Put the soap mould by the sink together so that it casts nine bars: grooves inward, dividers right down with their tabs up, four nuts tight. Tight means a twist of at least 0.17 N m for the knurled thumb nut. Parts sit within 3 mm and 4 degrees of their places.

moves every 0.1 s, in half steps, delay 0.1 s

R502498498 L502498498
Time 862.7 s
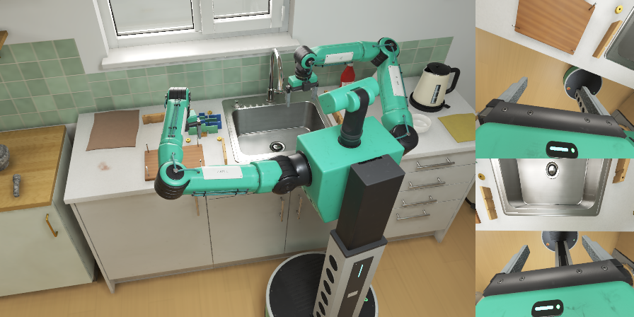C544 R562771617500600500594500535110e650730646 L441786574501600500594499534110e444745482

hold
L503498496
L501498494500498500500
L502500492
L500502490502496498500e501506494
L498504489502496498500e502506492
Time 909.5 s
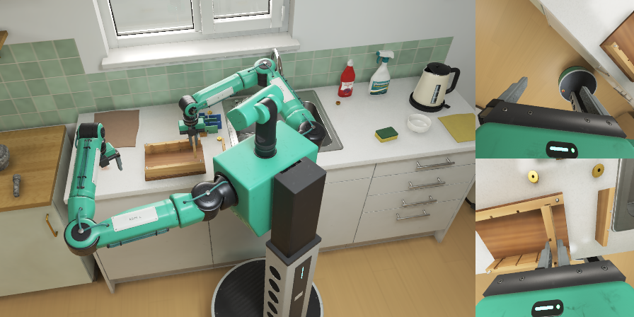C544 R443824612500600500599500516011e527756652 L369791531500600500578500563110e378765442

hold
hold
hold
R502504500
R502512500502498500500
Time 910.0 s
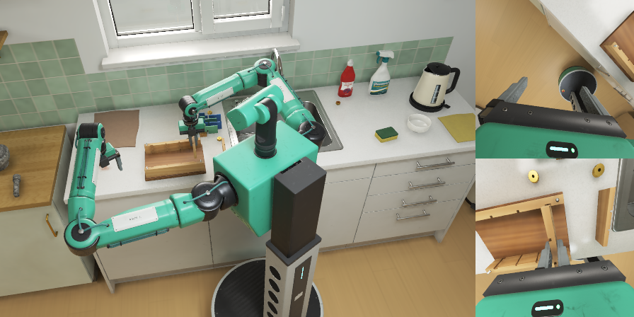C544 R443824612500600500599500516011e527756652 L369791531500600500578500563110e378765442

R502514500
R502512498
R502510500502500500500
R504510501
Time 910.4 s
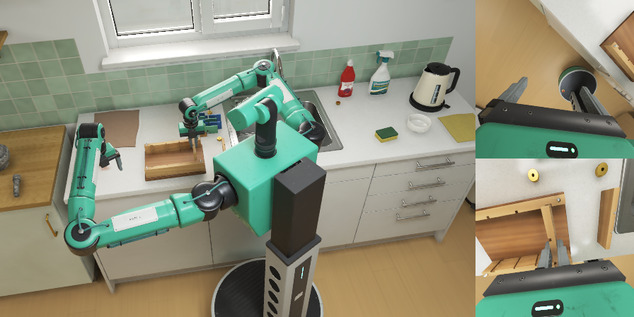C544 R443827612500600501599500517011e526757652 L369791531500600500578500563110e378765442

R504512499
R504512499
R502510500
R502508500
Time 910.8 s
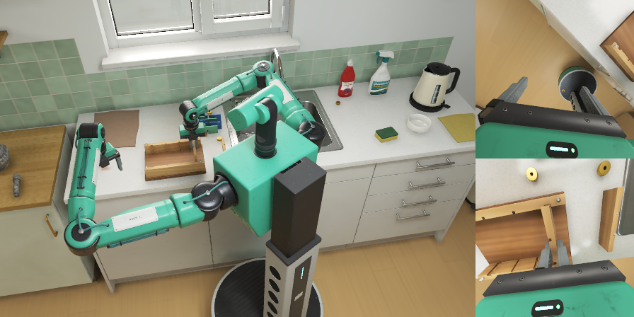C544 R443830612500600501599500517011e526759652 L369791531500600500578500563110e378765442

hold
hold
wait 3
R502508500
R502520498
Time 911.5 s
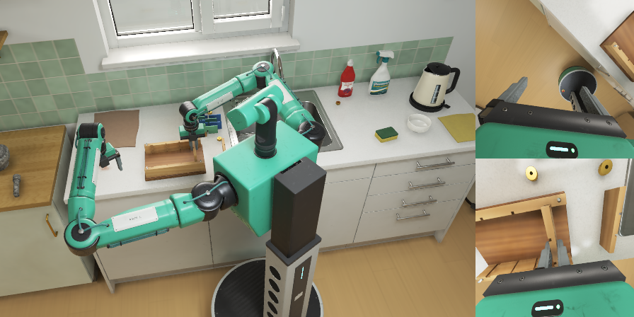C544 R443831612500600501599500517011e525759652 L369791531500600500578500563110e378765442

R504530499
R504532501
R502530500
R502524498
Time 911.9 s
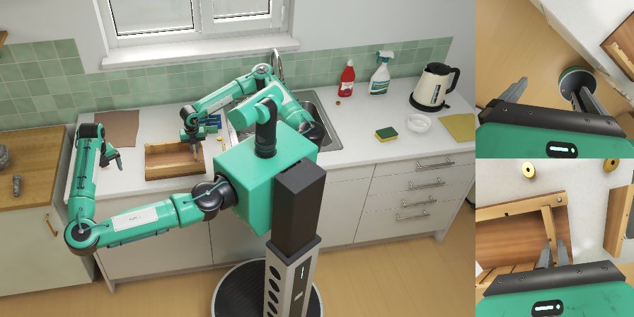C544 R443837612500600501599500517011e525763652 L369791531500600500578500563110e378765442

R502516498
R502510498
R502506500
hold
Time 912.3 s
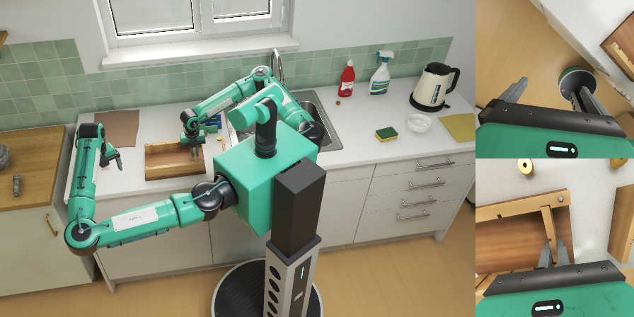C544 R443841612500600501599500517011e524765652 L369791531500600500578500563110e378765442

hold
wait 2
R504502499502500500517
hold
hold
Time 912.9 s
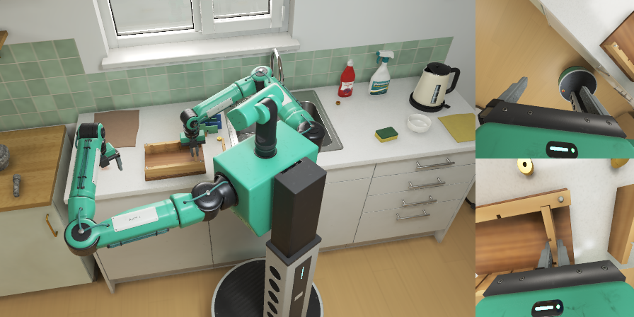C544 R443841612500600501599500517017e524765652 L369791531500600500578500563110e378765442

R502498500
R502484500
R502464500
R504440501e506468499
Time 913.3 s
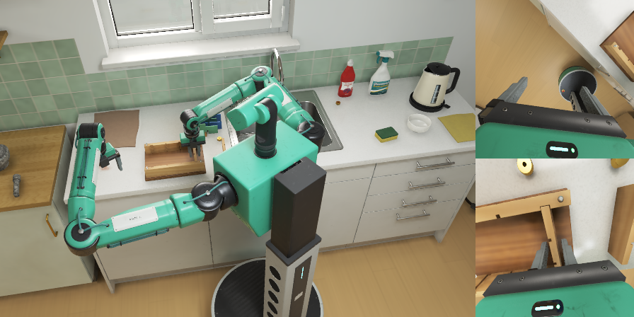C544 R443841612500600501599500517028e524765652 L369791531500600500578500563110e378765442

R504424499e509456498
R518420503
R545432509498502500500
R575452515
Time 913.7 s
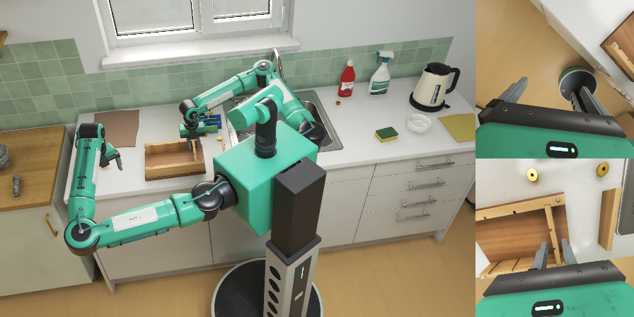C544 R445825613500600502599500517028e530755653 L369791531500600500578500563110e378765442

R598478521498504500500
R609496524498504500500
R612504522498504500500e606502523
R595516517e587506515
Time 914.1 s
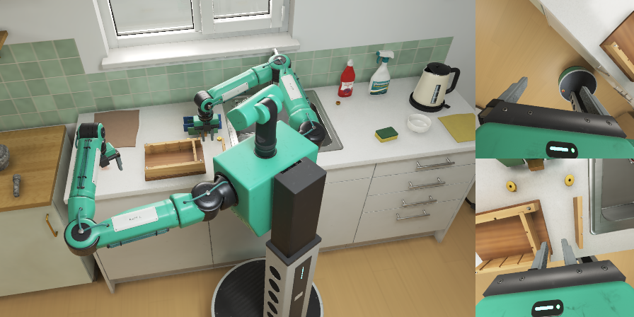C544 R463821617500600500599500514028e546754658 L370791531500600500578500563110e378765442

R569536512498502498500
R541548508
R518546503
R506532501
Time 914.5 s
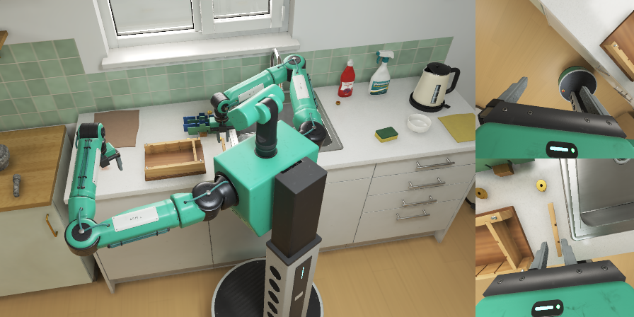C544 R477827620500600500599500513028e560757660 L370791531500600500578500563110e378765442

R502514498
R504502499
hold
hold
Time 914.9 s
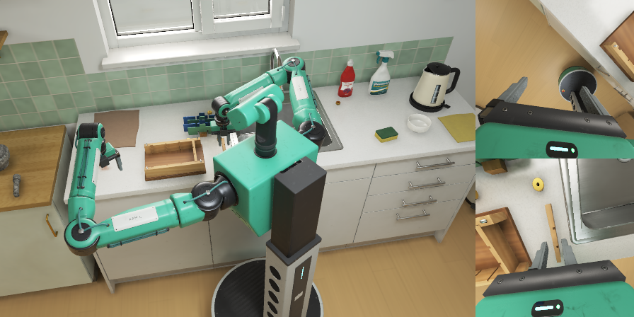C544 R478832620500600500599500513028e559760661 L369791531500600500578500563110e378765442

hold
R502516502
R502532502
R502548500
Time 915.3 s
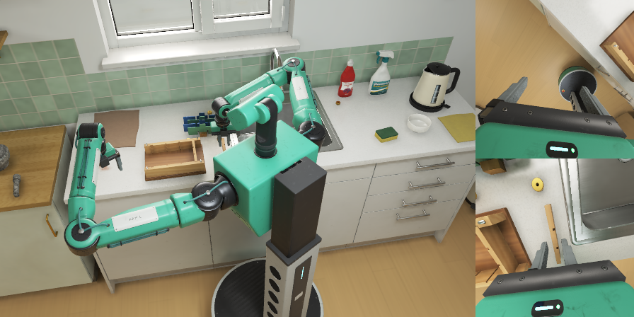C544 R478834620501600500599499513028e559760661 L369791531500600500578500563110e378765442

R502552500
R504546499e490520500
R504530499
R502514500
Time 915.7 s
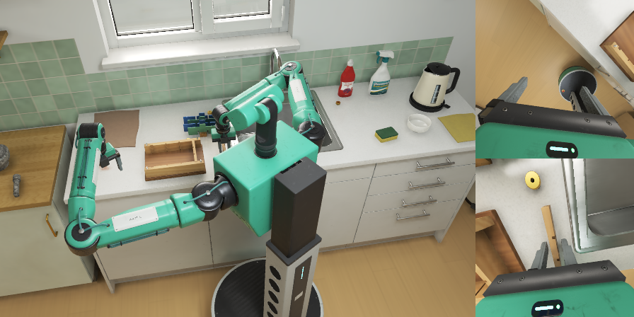C544 R478844620501600499599499513028e558765661 L369791531500600500578500563110e378765442

hold
hold
R504498499500502500472
R502500498
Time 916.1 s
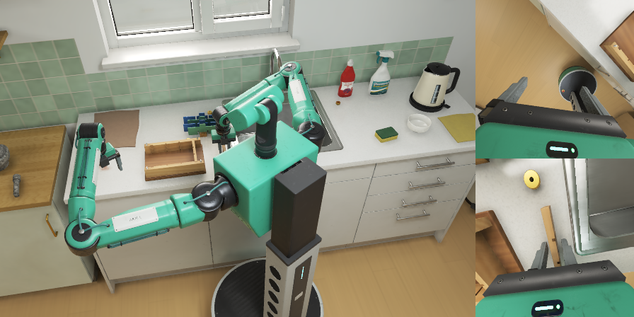C544 R478845620500600500599500513028e558766661 L369791531500600500578500563110e378766442

hold
hold
hold
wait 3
R502478500
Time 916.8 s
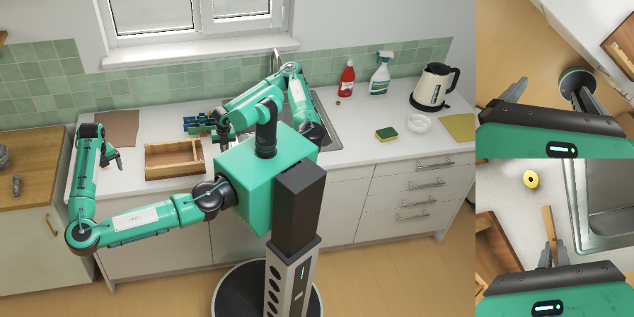C544 R478845620501600500599499512011e557766661 L369791531500600500578500563110e378766442

R502454500
R502432500
R502420498
R502416500e511456496
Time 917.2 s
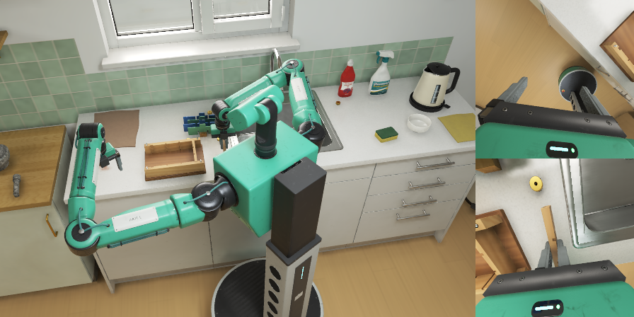C544 R478835620501600500599500512011e559762661 L369791531500600500578500563110e378766442

R496418499e503456494
R471428494e477464493
R443446489500498500500e443474489
R416470483e415484485
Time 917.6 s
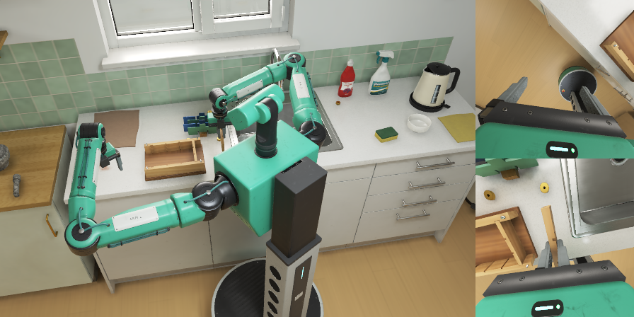C544 R474819619500600499599500512011e558754660 L370791531500600500578500563110e378765442

R402488481e402494481
R396498480502498502500e397502476
R396500480e398506470
R398500480e403508467
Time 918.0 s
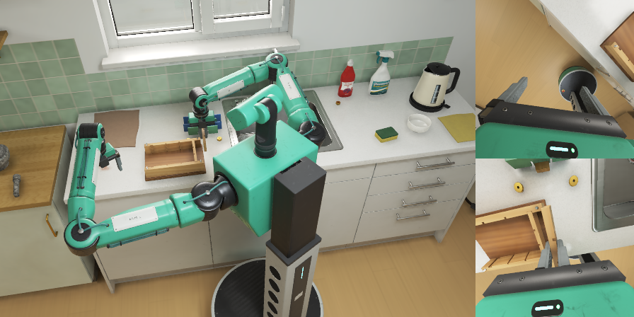C544 R452817616501600500599499514011e539751656 L369791531500600500578500563110e378765442

R398498480e404508461
R396498480502498502500
R396500480
R396500481
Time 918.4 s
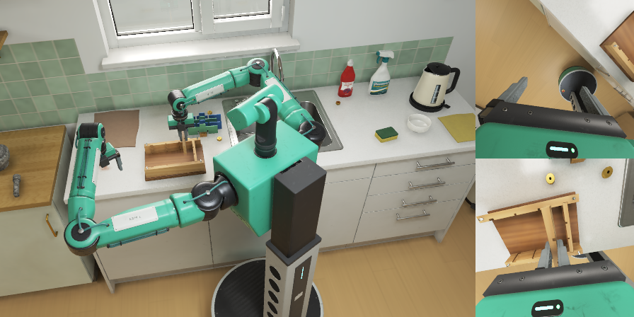C544 R427816611501600500599499515011e513753645 L369791531500600500578500563110e378765442

R396500481
R398498482502498502500
R400500480
R412512483502498502500
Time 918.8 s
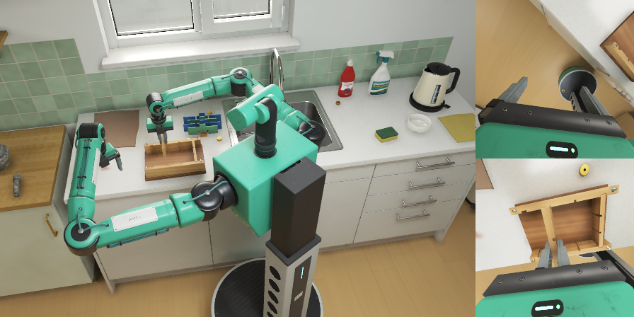C544 R408816607501600500599499515011e499756634 L369791531500600500578500563110e378765442

R429524486
R458530494
R484532499
R500520502
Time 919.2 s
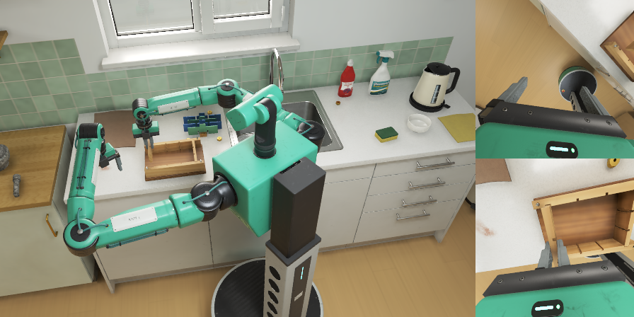C544 R394822604501600500599499516011e487761621 L369791531500600500578500563110e378765442

hold
hold
hold
hold
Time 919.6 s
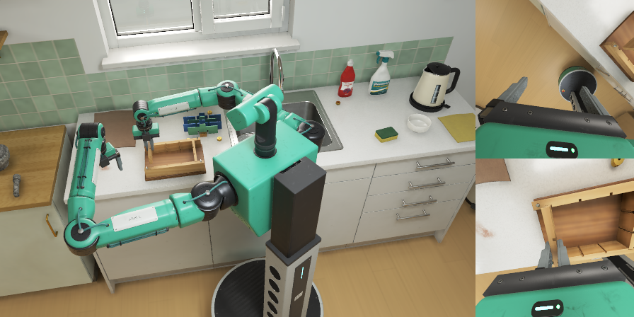C544 R394824604500600500599500516011e486763621 L370791531500600500578500563110e378765442

R504498501
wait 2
R504506499
R506512499498498500500
R506514499
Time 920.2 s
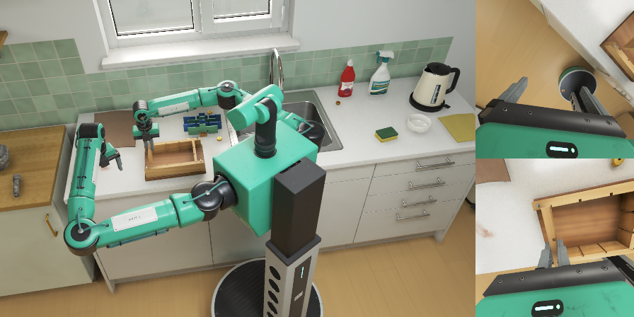C544 R394824605500600500599500516011e486763621 L369791531500600500578500563110e378765442

R504512499
R504510499
R504510499
R504512499
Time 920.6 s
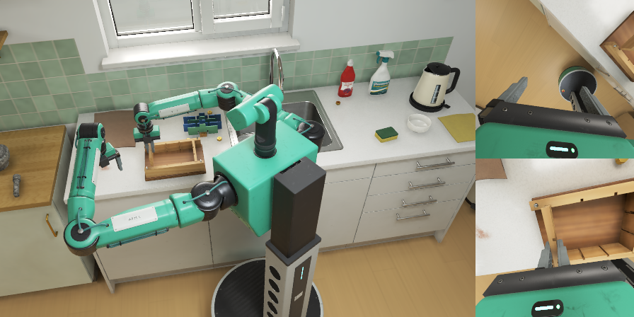C544 R394828604500600499599500517011e486765622 L369791531500600500578500563110e378765442

R504512499
R504510499
R504508501
hold
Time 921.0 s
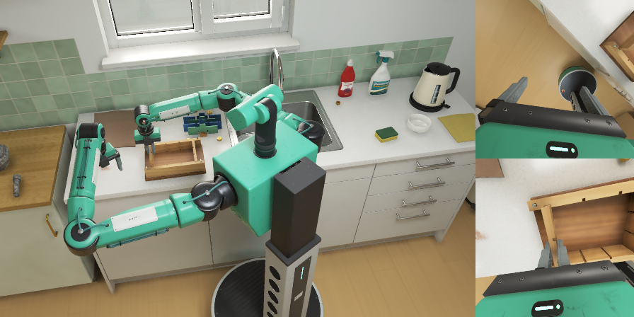C544 R394830604500600499599500517011e486767622 L369791531500600500578500563110e378765442

hold
hold
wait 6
R504512499
R504526499
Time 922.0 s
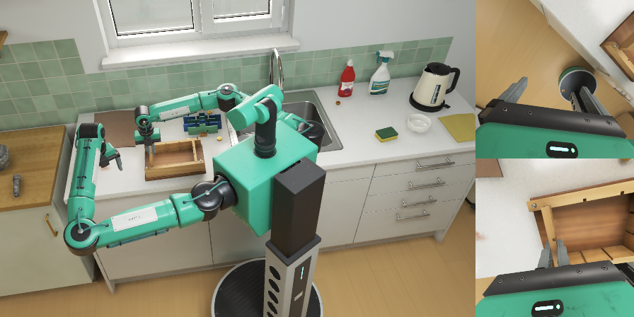C544 R394831605500600499599500517011e486767622 L369791531500600500578500563110e378765442

R504538499
R504538499
R504530499
R504518499
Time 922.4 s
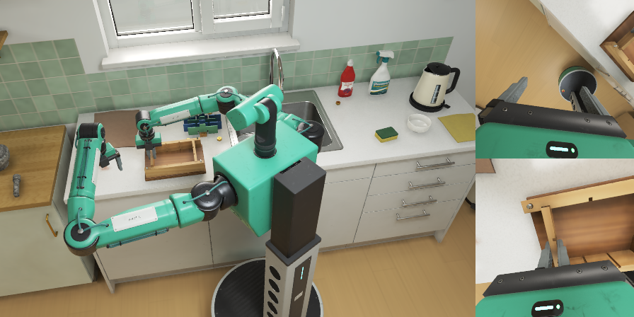C544 R394838604500600499599500517011e486771622 L369791531500600500578500563110e378765442

R504508499
hold
hold
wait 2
R504500499500500500517
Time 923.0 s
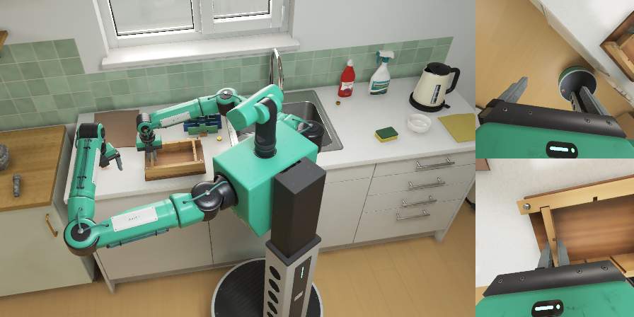C544 R394841604500600499599500517011e486772622 L369791531500600500578500563110e378765442

hold
hold
R502498500
R502484500
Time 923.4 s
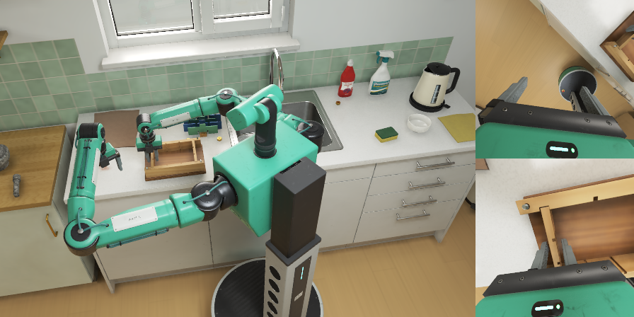C544 R395841604500600499599500517028e486773622 L369791531500600500578500563110e378765442

R504462501
R504438501
R504422501
R513420517500510500490
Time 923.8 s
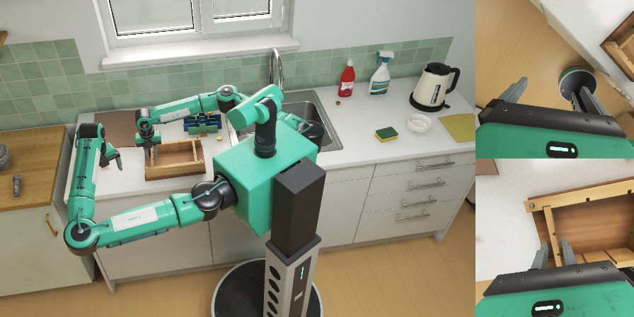C544 R395830605500600499599500517028e486767622 L369791531500600500578500563110e378765442

R531434541500526500500e526458525
R548458567500542500500
R561480585500552500500
R567494595500558500500
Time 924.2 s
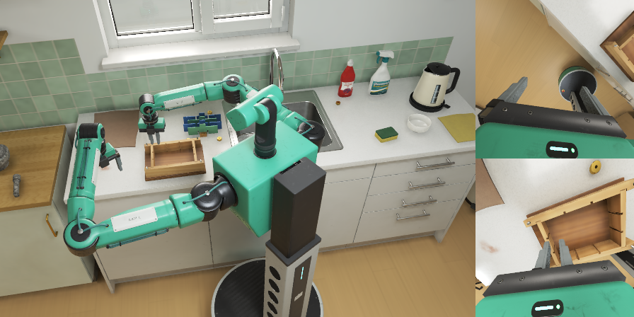C544 R401821614500600499600500495018e492760628 L369791531500600500578500563110e378765442

R567498595500558500500
R567500595500558500500
R565500592500558498500
R567498595502558498500
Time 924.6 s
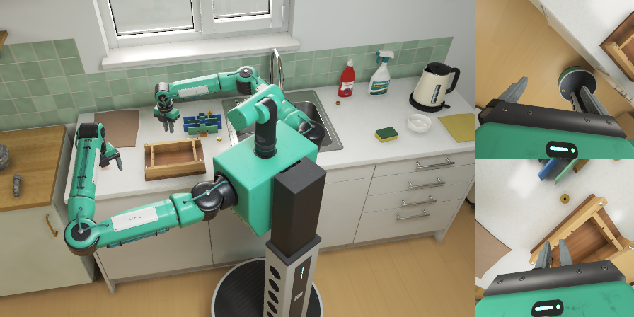C544 R415821635500600499588500453018e506758641 L369791531500600500578500563110e378765442

R567496595502558500500
R569498597500558500500
R567498595500558500500e552496527
R565498592500558500500e549492522
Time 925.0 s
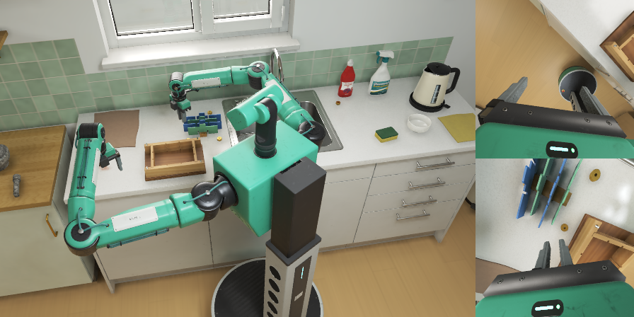C544 R428821655500600500561500421018e520757649 L370791531500600500578500563110e378765442

R565498592500558500500e545500521
R565502592500556500500
R561510585502552500500
R546520564502540500500
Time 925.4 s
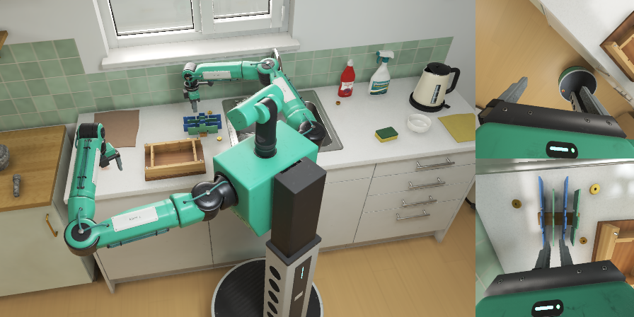C544 R441821675500600499523500403018e531757654 L369791531500600500578500563110e378765442

R526530532500520498500
R510526510500506498500
R502512500
hold
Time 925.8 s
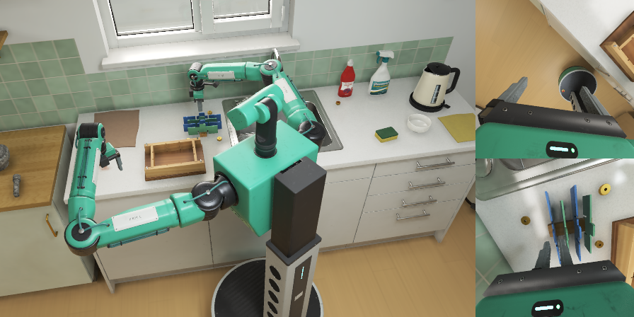C544 R446827682500600500509500400018e535760656 L369791531500600500578500563110e378765442

hold
hold
hold
hold
R502498498
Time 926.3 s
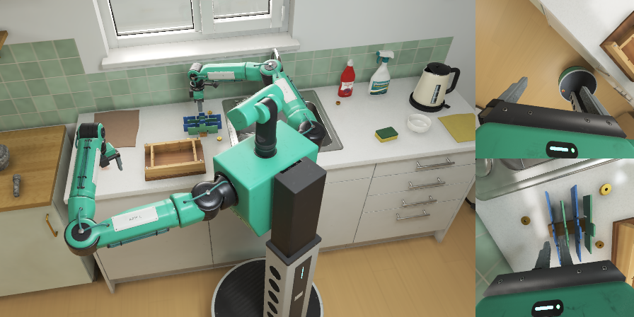C544 R446827682500600500510500400018e535760656 L369791531500600500578500563110e378765442

hold
R502498498
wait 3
R498514498
R496530497
R498544498
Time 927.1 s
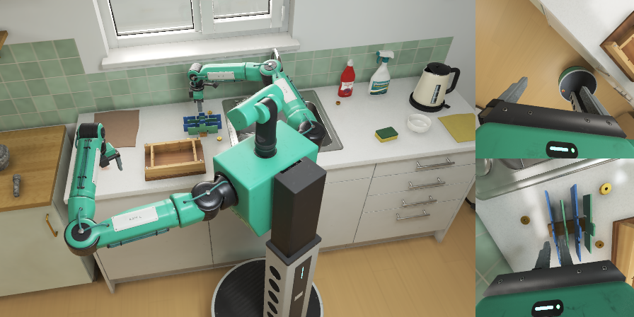C544 R445828681500600500510500400018e534760656 L370791531500600500578500563110e378765442

R502548498
R502540498
R502528498
R502512498
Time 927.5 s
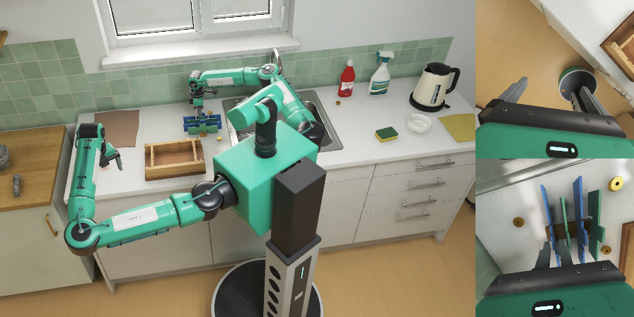C544 R444837681501600500510500400018e533765656 L369791531500600500578500563110e378765442

hold
hold
R504498501500500502482
hold
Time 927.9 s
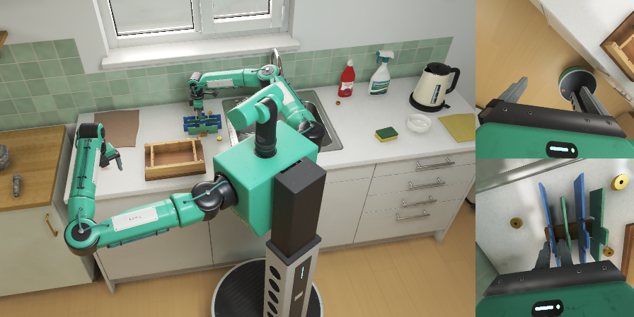C544 R444839681500600500510500400018e533766656 L369791531500600500578500563110e378765442

hold
hold
hold
hold
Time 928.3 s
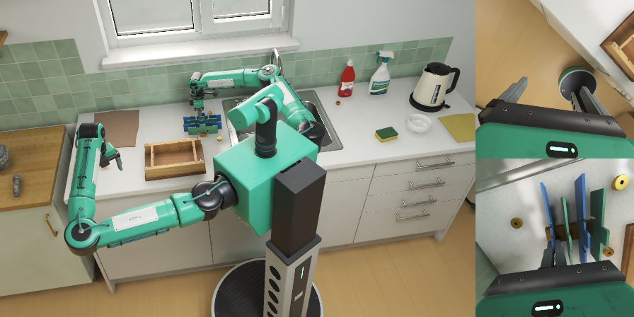C544 R444839681500600500510500400003e533766656 L369791531500600500578500563110e378765442

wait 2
R502478498
R502454498
R502432500
R504420501
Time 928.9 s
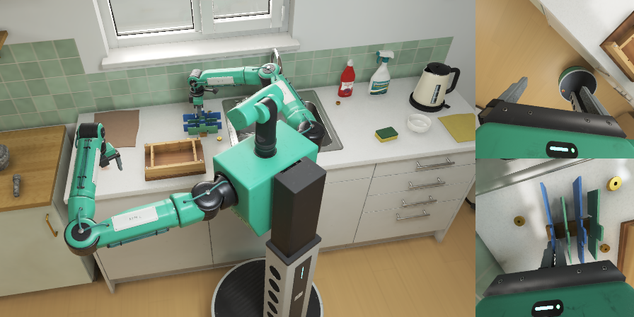C544 R444833681500600500510500400003e534764656 L369791531500600500578500563110e378765442

R502416498e493460493
R498418491e490458490
R489434465
R476452438
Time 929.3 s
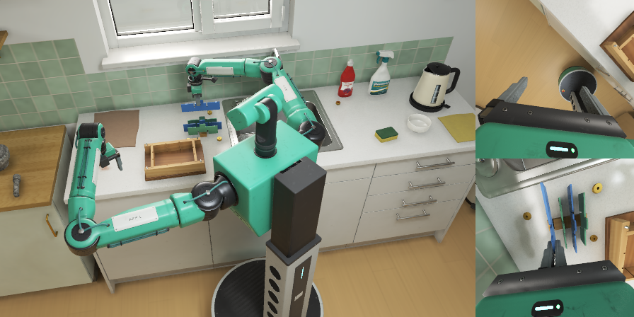C544 R444816680500600500510500400003e534756655 L369791531500600500578500563110e378765442

R468476416500498500500
R461488407500496500500
R462498403
R460498400498496500500
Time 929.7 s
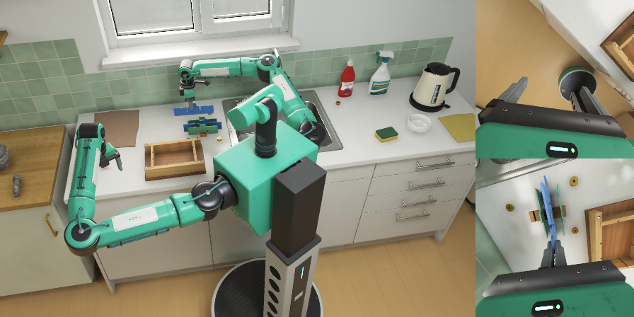C544 R435812659500600500511500401003e528750652 L369791531500600500578500563110e378765442

R462498403
R462498403500498500500
R462498401500498500500e451490470
R460498400500496502500e447490467
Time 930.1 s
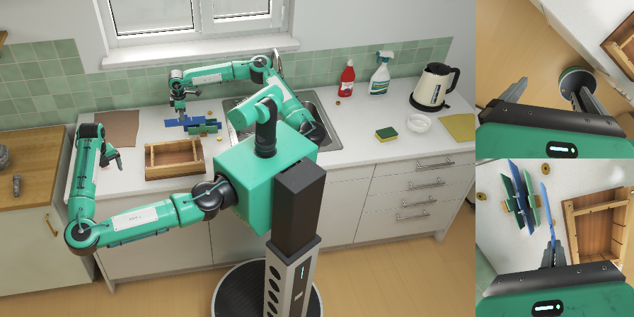C544 R427812641500600500513500401003e521750648 L369791531500600500578500563110e378765442

R460498400500496502500
R462500405
R469512419500498500500
R476524434
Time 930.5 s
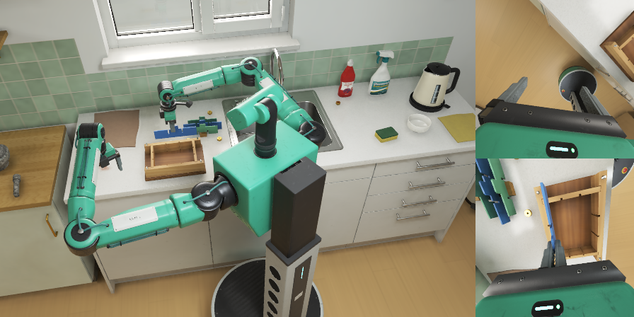C544 R419813621500600500515500401003e511748641 L369791531500600500578500563110e378765442

R487532461
R497530485
R502518498
hold
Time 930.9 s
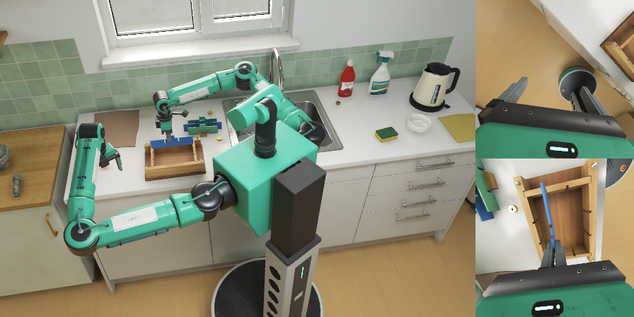C544 R416819614500600500516500401003e505750638 L369791531500600500578500563110e378765442

R504498499500498500500
hold
hold
hold
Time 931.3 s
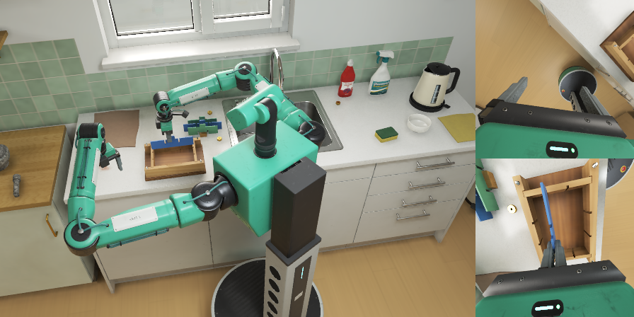C544 R416819614500600500517500401003e505751638 L369791531500600500578500563110e378765442

hold
hold
R504498501
hold
R504498501
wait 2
R502506500
R500512500500500502500
